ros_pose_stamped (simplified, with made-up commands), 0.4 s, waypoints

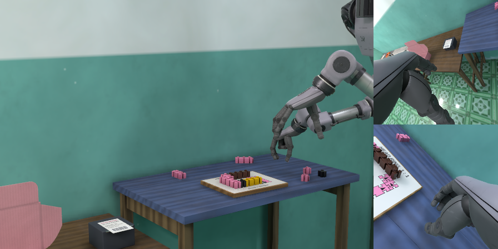R 271 -379 82, 3 -1 -100, 70 -71 3, 35, tips 15 21 125, 23 72 126, 5 71 125, -11 40 66, -27 37 60. L 393 287 310, 2 2 -100, -95 32 -1, 96, tips 15 12 123, 26 -105 124, 5 -106 125, -16 -106 122, -40 -102 103. Base. Camera 820 1786 611, -8 -98 -18, -100 8 -1
right_pose: {position: {x: 0.2711, y: -0.3790, z: 0.0825}, orientation: {x: 0.925, y: 0.379, z: 0.011, w: 0.013}}
right_gripper: {position: 0.0353}
right_thumb: {thumb_x: 0.0153, thumb_y: 0.0215, thumb_z: 0.1251}
right_index: {index_x: 0.0227, index_y: 0.0721, index_z: 0.1257}
right_middle: {middle_x: 0.0050, middle_y: 0.0714, middle_z: 0.1255}
right_ring: {ring_x: -0.0113, ring_y: 0.0404, ring_z: 0.0658}
right_little: {little_x: -0.0270, little_y: 0.0373, little_z: 0.0596}
left_pose: {position: {x: 0.3929, y: 0.2871, z: 0.3100}, orientation: {x: -0.584, y: 0.812, z: 0.003, w: 0.012}}
left_gripper: {position: 0.0960}
left_thumb: {thumb_x: 0.0150, thumb_y: 0.0120, thumb_z: 0.1231}
left_index: {index_x: 0.0259, index_y: -0.1054, index_z: 0.1244}
left_middle: {middle_x: 0.0050, middle_y: -0.1062, middle_z: 0.1253}
left_ring: {ring_x: -0.0161, ring_y: -0.1063, ring_z: 0.1217}
left_little: {little_x: -0.0397, little_y: -0.1020, little_z: 0.1032}
base: {forward: 0.0000, left: 0.0000, turn_left: 0.000}

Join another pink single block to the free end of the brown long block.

right_pose: {position: {x: 0.1625, y: -0.4196, z: 0.0634}, orientation: {x: 0.930, y: 0.367, z: 0.003, w: 0.001}}
right_gripper: {position: 0.0343}
right_thumb: {thumb_x: 0.0152, thumb_y: 0.0220, thumb_z: 0.1250}
right_index: {index_x: 0.0224, index_y: 0.0724, index_z: 0.1257}
right_middle: {middle_x: 0.0050, middle_y: 0.0713, middle_z: 0.1255}
right_ring: {ring_x: -0.0115, ring_y: 0.0404, ring_z: 0.0652}
right_little: {little_x: -0.0270, little_y: 0.0373, little_z: 0.0597}
left_pose: {position: {x: 0.3929, y: 0.2872, z: 0.3100}, orientation: {x: -0.584, y: 0.812, z: 0.003, w: 0.013}}
base: {forward: 0.0001, left: 0.0001, turn_left: 0.000}
